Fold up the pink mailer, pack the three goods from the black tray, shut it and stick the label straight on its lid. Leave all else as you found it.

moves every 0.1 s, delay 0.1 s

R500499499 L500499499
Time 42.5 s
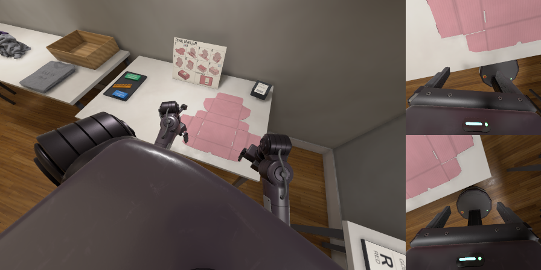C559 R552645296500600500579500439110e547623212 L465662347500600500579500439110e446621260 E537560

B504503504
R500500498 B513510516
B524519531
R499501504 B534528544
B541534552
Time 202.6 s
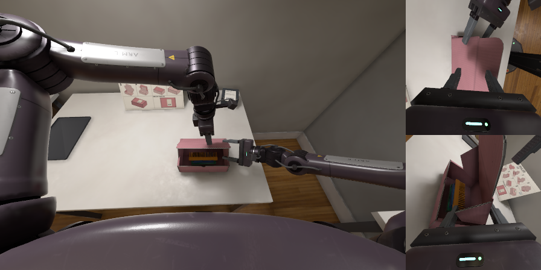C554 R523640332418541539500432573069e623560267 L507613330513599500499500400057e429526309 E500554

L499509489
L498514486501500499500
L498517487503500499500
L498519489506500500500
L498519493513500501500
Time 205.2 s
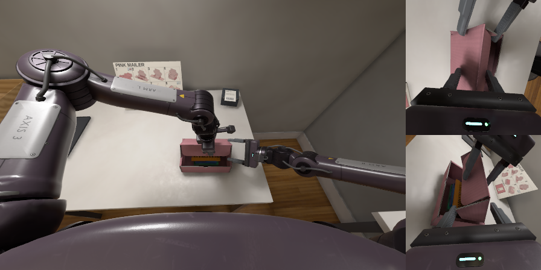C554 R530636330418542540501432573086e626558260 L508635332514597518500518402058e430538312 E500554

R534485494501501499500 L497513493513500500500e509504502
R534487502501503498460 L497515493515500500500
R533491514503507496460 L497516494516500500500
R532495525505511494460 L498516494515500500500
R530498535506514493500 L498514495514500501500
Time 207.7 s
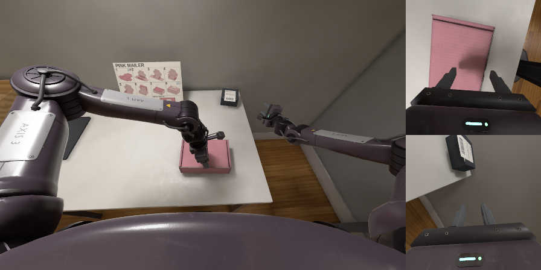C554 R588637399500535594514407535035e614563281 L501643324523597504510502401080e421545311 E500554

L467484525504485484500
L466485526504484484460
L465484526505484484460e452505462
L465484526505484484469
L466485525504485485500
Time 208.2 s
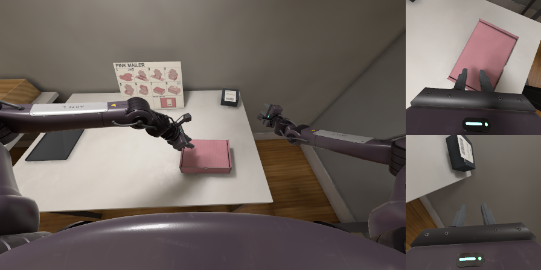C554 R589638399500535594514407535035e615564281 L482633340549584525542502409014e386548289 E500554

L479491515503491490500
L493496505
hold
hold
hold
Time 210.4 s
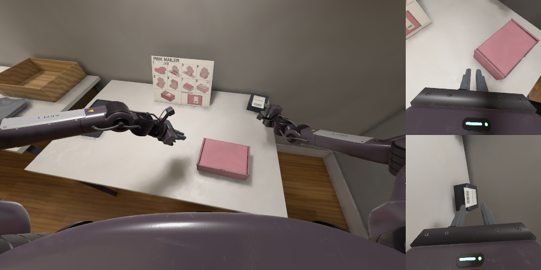C554 R589637399500535593514407535035e615564281 L477631344554579531549500413012e381549282 E500554

hold
hold
R498511511499500500495
R499524523
R498527526498500501500
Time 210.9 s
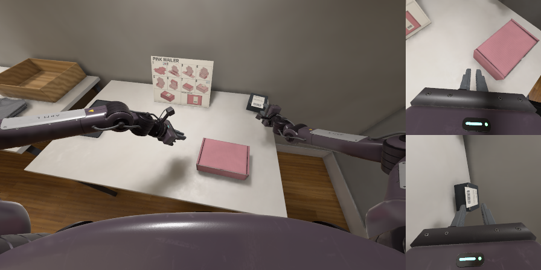C554 R589643405500536593514408536035e610567286 L476631344554579531549500413012e381549283 E500554

R499522525
R499516522
R500511519
R500507518
R500506516499500500470
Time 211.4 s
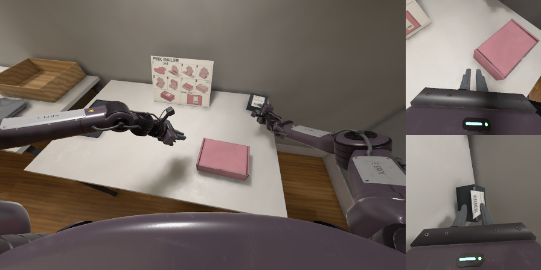C554 R589652417499538593515408537030e597577294 L477631344554579531549500413012e381549282 E500554

R500502510
hold
hold
R500503498
R499501496500500500500
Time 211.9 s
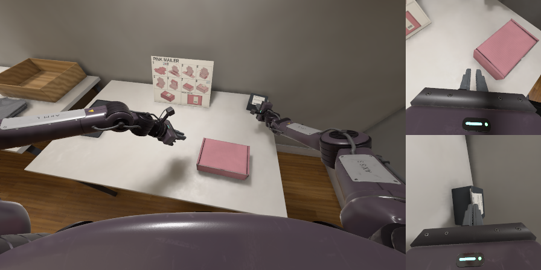C554 R589651421499537593514408536001e593579296 L477631345554579531549500413012e382549283 E500554

R498494495501500499500
R497485492502500499500e511488498
R496476488503500499500
R495471485503500499500
R493471482502500499500
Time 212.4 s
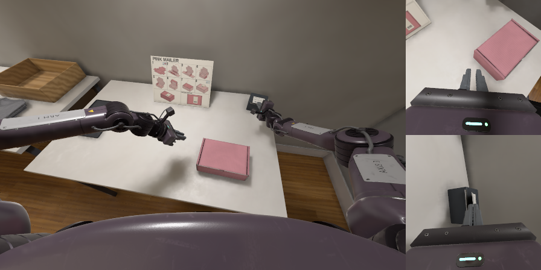C554 R588644417500533594512406532000e599574293 L477631344554579531549500413012e381549282 E500554

R490472477502500499500
R486473472503499500500
R480478465502498500500e519485485
R473483459502498499500 L504500499500501500500
R466490453502498499500 L525504502500506500500
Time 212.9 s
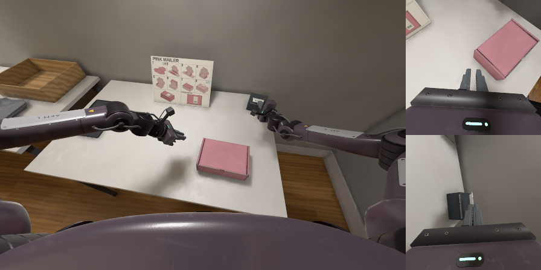C554 R578630400499529596510405529000e614562282 L477631344554579530549500413012e382549283 E500554

R462495450501497500500 L548509507500511500500
R462499449501496500500e506501491 L559511509500514500500e545506545
R461500448501496500500 L557509508500513500500e547504540
R460498447501496500500e501513494 L535505504500508500500
R459497446501496500500
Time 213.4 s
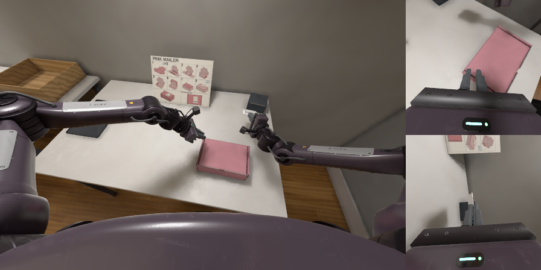C554 R556628372493528596509405528000e617564275 L503636348559579518530499404012e400551301 E500554

R458497446502497500500
R458498447502497499500e489529503
R462501449502497499500e487539497
R468504450502497500500e486545489
R475507452503498500500e485547481
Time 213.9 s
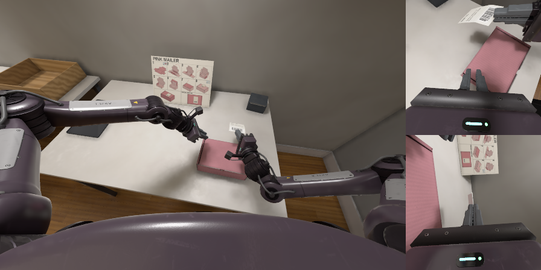C554 R536628344487526596506404527000e613581274 L503636348559579518530500404012e401552301 E500554

R481510453504499499500e485545474
R485514455505500499500e487542464
R488515459505500499500e489536457
R494510474e494521469
R498503491
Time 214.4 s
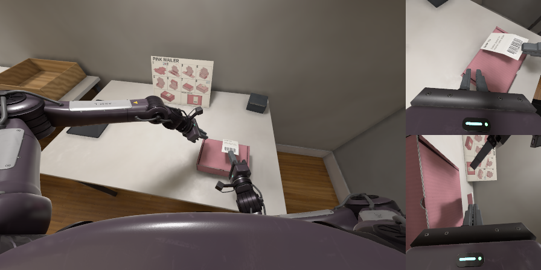C554 R529634324487520597505402521000e608599259 L503636348559579518530500404012e401552302 E500554

hold
hold
hold
L500499498
R500500498
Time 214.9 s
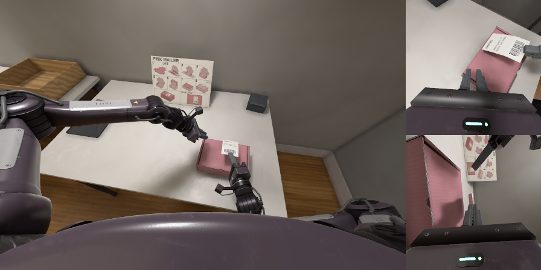C554 R529634323487520597505402521000e607600256 L503636348559579518530500404012e401552302 E500554

R501500498
hold
hold
hold
R498508498502500500500e496506494 L519503494
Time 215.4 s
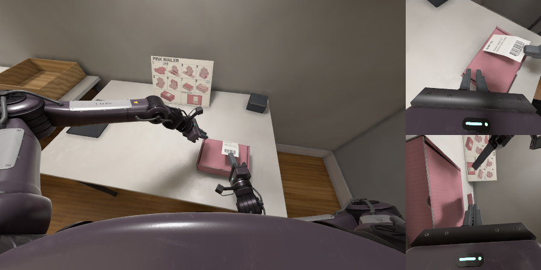C554 R529635323487520597505402521000e607600256 L503636348559579518530500404012e401552302 E500554

R497516496503500499500e493511488 L539507489
R499518496503501499500e492511486 L547510486
R500516496e493509486 L544511487
R499514495e495507488 L539513488
R498512495e496505491 L532515489
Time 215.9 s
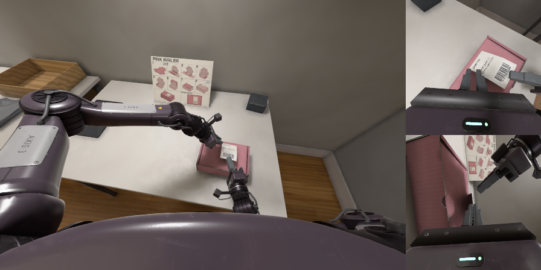C554 R528644321488516598504402517000e603606248 L525642342559579518529500404012e418557310 E500554

R498510495e497504492 L523516491
R498509495e497504493 L515517493
R498505496e498503496 L509517495
R499500498500500500514 L504513498
L501507498
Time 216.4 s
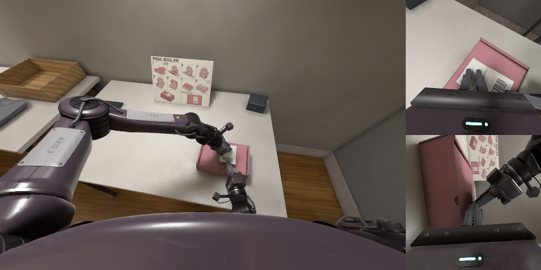C554 R528647320488516598504402517000e602607245 L534650340559579518530500404012e426563311 E500554

L499505498500501500500
hold
L499505499
R499500499
R500500498
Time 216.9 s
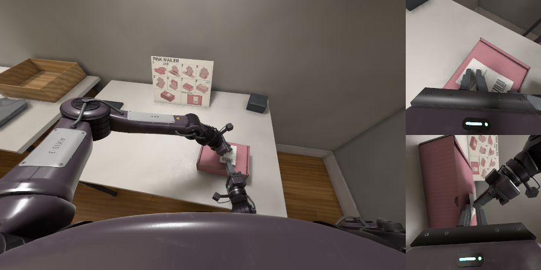C554 R528647320488516598504402517014e603607246 L534650340560578518529500404012e426564311 E500554

R501498489e502500490
R503496479e505498481
R508495476499498501500e512490479
R513493478498496502526e521480481
R520491483495493503500e531466484
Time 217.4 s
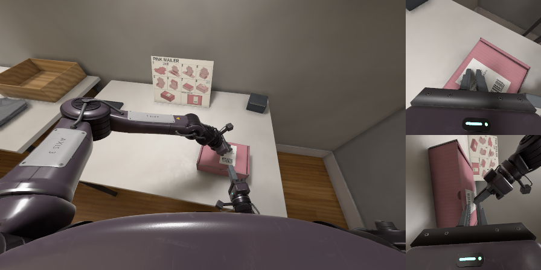C554 R531646311485518597505402519014e608603237 L534650340560578518529500404012e426564312 E500554

R526490488493490504500e540451493 L499504498
R531489492492489505500 L499499497
R534488495491489506540 L498494493
R536488498491490505531 L495492481
R538487501492493504500 L493494473
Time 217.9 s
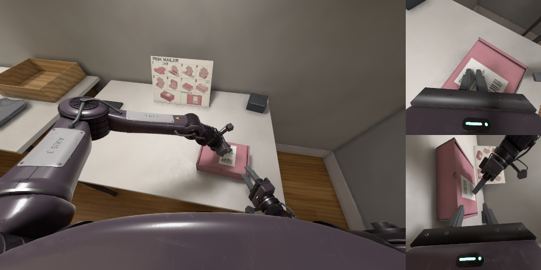C554 R546640306466529589509406534051e624577236 L533649338559579518529500404012e425563311 E500554

R539487505493497503500 L493500479
R540488508494499502500 L496505490
R541488510494500501500 L499508497
R542488511494500501520 L500507498
R542487510494500501500 L498498496
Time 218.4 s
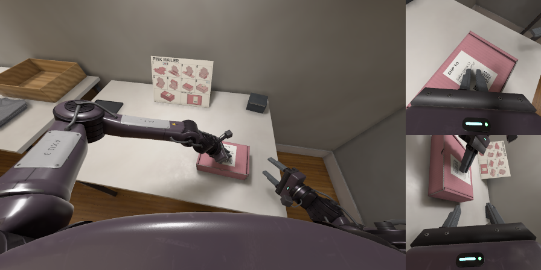C554 R569634310461539583511412546067e629544239 L532651331559578518529500404012e422565310 E500554

R541487509495500501500 L497493492
R540487509494500501500 L496491482e495493500
R537487509494500501500 L493495473
R523491504 L494501480
R507496501 L497506491
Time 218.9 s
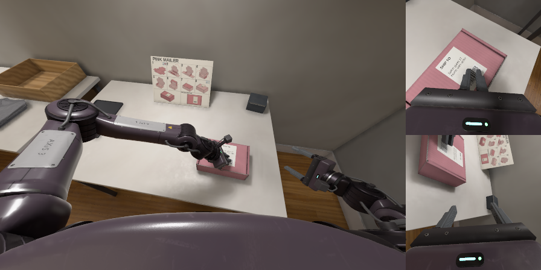C554 R591627316459547578513418556080e624523238 L529649322559579518529500404012e418564309 E500554

L499508497
L497505498
L489488502
L478472506500500500540
L466468511500500500540e469477490
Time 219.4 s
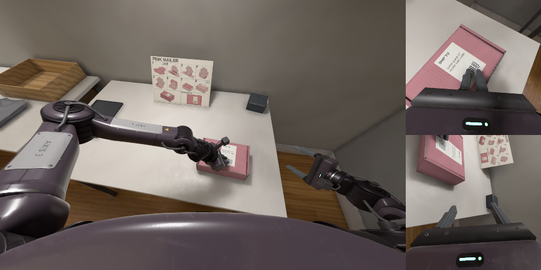C554 R591627316459547578513418556080e624523238 L524645323559579518529500404012e413561307 E500554

R498499498500500500500 L457475514500500500540e464477485
L451481517500500500540e462479480
L449483519500500500540
R500499499 L448484519500500500533
L448484518
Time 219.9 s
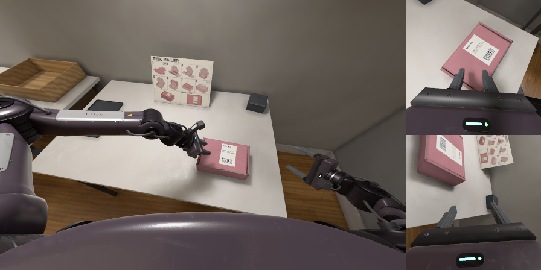C554 R591627316459547578513418556080e625523238 L499634333559579518529500404056e392551295 E500554

L448484518
L451485517e477489474
L469491510
hold
hold
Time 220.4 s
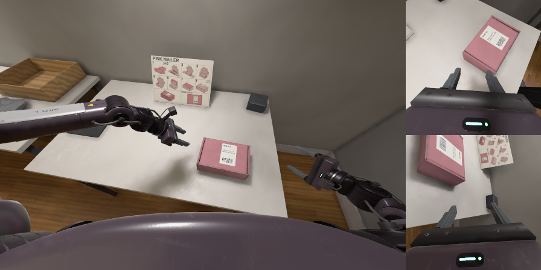C554 R591626316459547578513418556080e625522238 L480628340559579518529500404060e382546284 E500554

L501500500
hold
hold
R498499499
hold
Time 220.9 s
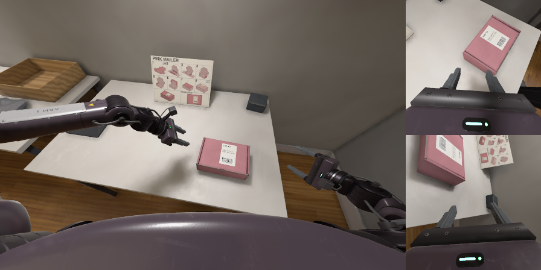C554 R591627316459547578513418556080e625522238 L480628340559579518529500404060e382546285 E500554

hold
hold
hold
hold
hold
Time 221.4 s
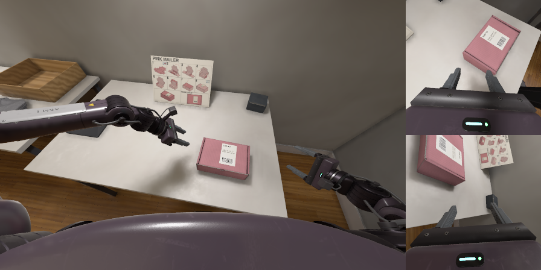C554 R591627316459547578513418556080e625522238 L480628340559579518529500404060e382546285 E500554

hold
hold
hold
hold
hold
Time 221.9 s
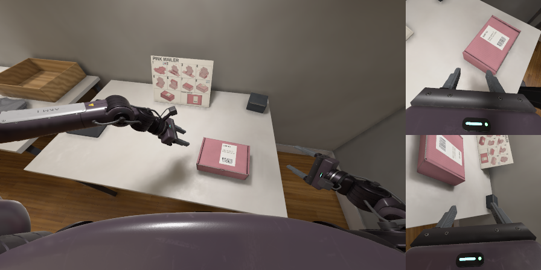C554 R591627316459547578513418556080e625522238 L480628340559579518529500404060e382546285 E500554

done
